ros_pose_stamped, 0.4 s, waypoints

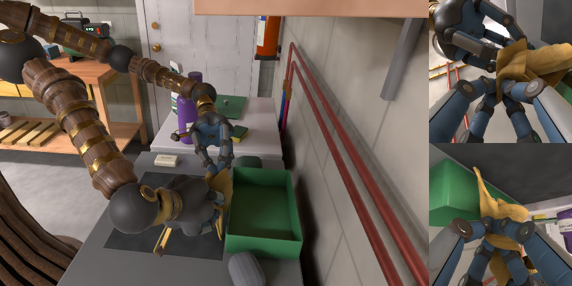R 871 38 115, 27 76 -60, -45 65 62, 9, tips 0 -24 184, 7 -13 178, -5 4 175, -12 -5 181. L 876 92 183, 38 -86 -35, -57 8 -82, 2, tips 0 12 179, 15 -2 181, 5 -10 181, -10 3 181. Base. Camera 1006 -459 610, -21 82 -52, 97 25 0
right_pose: {position: {x: 0.8714, y: 0.0383, z: 0.1150}, orientation: {x: -0.157, y: 0.880, z: 0.390, w: 0.222}}
right_gripper: {position: 0.0087}
right_thumb: {thumb_x: 0.0000, thumb_y: -0.0239, thumb_z: 0.1844}
right_index: {index_x: 0.0074, index_y: -0.0129, index_z: 0.1782}
right_middle: {middle_x: -0.0048, middle_y: 0.0044, middle_z: 0.1747}
right_ring: {ring_x: -0.0123, ring_y: -0.0048, ring_z: 0.1811}
left_pose: {position: {x: 0.8760, y: 0.0918, z: 0.1835}, orientation: {x: 0.368, y: -0.733, z: 0.571, w: 0.027}}
left_gripper: {position: 0.0021}
left_thumb: {thumb_x: 0.0000, thumb_y: 0.0117, thumb_z: 0.1794}
left_index: {index_x: 0.0149, index_y: -0.0020, index_z: 0.1813}
left_middle: {middle_x: 0.0047, middle_y: -0.0100, middle_z: 0.1807}
left_ring: {ring_x: -0.0102, ring_y: 0.0032, ring_z: 0.1809}
base: {forward: 0.0000, left: 0.0000, turn_left: 0.000}

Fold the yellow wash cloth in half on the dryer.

right_pose: {position: {x: 0.8689, y: 0.0421, z: 0.1308}, orientation: {x: -0.173, y: 0.869, z: 0.396, w: 0.241}}
right_gripper: {position: 0.0005}
right_thumb: {thumb_x: 0.0000, thumb_y: 0.0171, thumb_z: 0.1586}
right_index: {index_x: -0.0291, index_y: 0.0000, index_z: 0.1486}
right_middle: {middle_x: -0.0002, middle_y: -0.0242, middle_z: 0.1516}
right_ring: {ring_x: 0.0298, ring_y: -0.0003, ring_z: 0.1475}
left_pose: {position: {x: 0.8945, y: 0.0841, z: 0.2055}, orientation: {x: 0.400, y: -0.689, z: 0.599, w: 0.082}}
left_gripper: {position: 0.0000}
left_thumb: {thumb_x: 0.0000, thumb_y: -0.0170, thumb_z: 0.1593}
left_index: {index_x: -0.0289, index_y: -0.0001, index_z: 0.1478}
left_middle: {middle_x: 0.0003, middle_y: 0.0329, middle_z: 0.1463}
left_ring: {ring_x: 0.0327, ring_y: -0.0003, ring_z: 0.1458}
